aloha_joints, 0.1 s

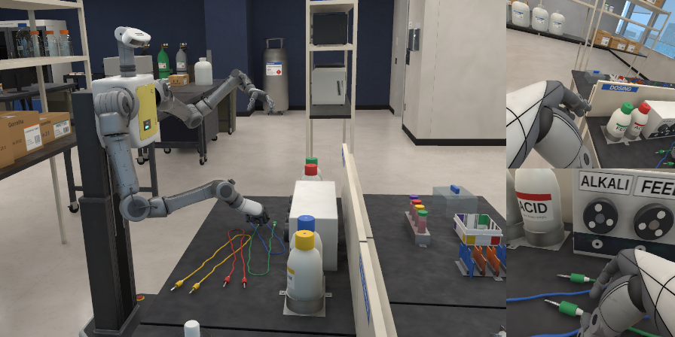R joints 8 13 -31 100 6 -54 55, 588 -78 26, 7 49 -87, 99 -15 0, 12, tips 16 30 122, 18 71 124, 7 47 80, -11 44 71. L joints 10 60 35 94 101 -90 22, 524 552 407, 0 -77 -64, -100 0 0, 104, tips 9 10 133, 25 -112 135, 7 -113 135, -11 -113 131. Torso joints 826. Base. Camera 842 -1920 772, -14 95 -27, 99 14 -3
[0.169, 1.040, 0.607, 1.637, 1.770, -1.578, 0.387, 1.00, 0.009, 0.010, 0.133, 0.025, -0.112, 0.135, 0.007, -0.113, 0.135, -0.011, -0.113, 0.131, 0.132, 0.220, -0.537, 1.742, 0.107, -0.943, 0.965, 0.12, 0.016, 0.030, 0.122, 0.018, 0.071, 0.124, 0.007, 0.047, 0.080, -0.011, 0.044, 0.071, 0.826, 0.000, 0.000, 0.000]

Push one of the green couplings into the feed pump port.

[0.169, 1.040, 0.607, 1.638, 1.771, -1.578, 0.388, 1.00, 0.009, 0.010, 0.133, 0.025, -0.112, 0.135, 0.007, -0.113, 0.135, -0.011, -0.113, 0.131, 0.138, 0.215, -0.581, 1.684, 0.047, -0.903, 1.029, 0.07, 0.016, 0.032, 0.122, 0.018, 0.070, 0.124, 0.007, 0.047, 0.079, -0.011, 0.043, 0.071, 0.826, 0.000, 0.000, 0.000]
